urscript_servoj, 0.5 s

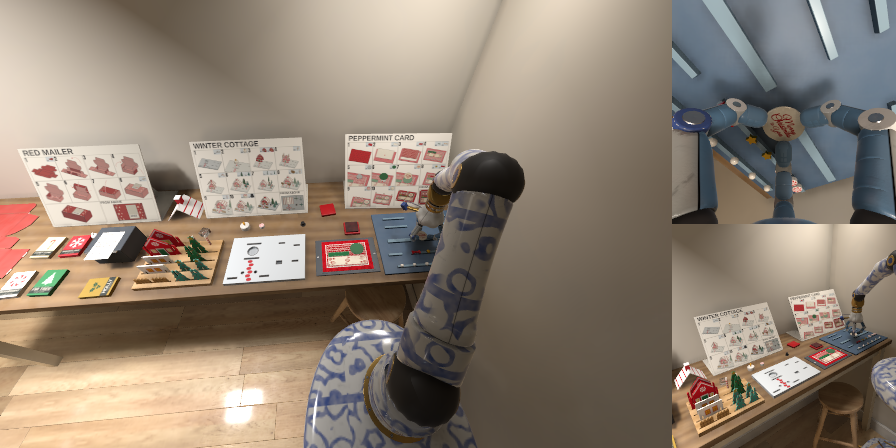R joints 27 42 3 92 -2 46 37, 524 -217 41, 0 1 -100, 49 -87 0, 36, tips 0 -26 132, 22 13 132, -23 13 133. Torso joints 505. Base. Head -5 49. Camera 17 144 726, 65 -6 -76, -9 -100 0
servoj([0.4791, 0.7370, 0.0541, 1.5987, -0.0406, 0.8058, 0.6435])
rq_move(190)
set_thumb([0.000, -0.026, 0.132])
set_index([0.022, 0.013, 0.132])
set_middle([-0.023, 0.013, 0.133])
set_torso([0.505])
set_base([0.000, 0.000, 0.0000])
set_head([-0.0864, 0.8579])

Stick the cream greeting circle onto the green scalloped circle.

servoj([0.2550, 0.6203, 0.0579, 1.8103, -0.0375, 0.7130, 0.8740])
rq_move(216)
set_index([0.019, 0.012, 0.131])
set_middle([-0.020, 0.011, 0.131])
